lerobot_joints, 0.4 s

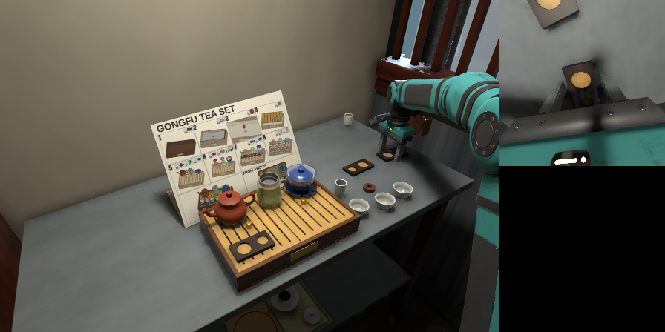R joints 32 19 91 0 70 61, 713 -412 813, 0 0 -100, 100 -5 0, 65. Camera 76 397 1425, 76 -32 -57, -42 -90 -6
{"j1.pos": 32.4, "j2.pos": 19.2, "j3.pos": 90.9, "j4.pos": 0.2, "j5.pos": 69.8, "j6.pos": 60.6, "grip.pos": 59}

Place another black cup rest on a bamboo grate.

{"j1.pos": 32.4, "j2.pos": 19.1, "j3.pos": 91.0, "j4.pos": 0.2, "j5.pos": 69.6, "j6.pos": 60.6, "grip.pos": 39}
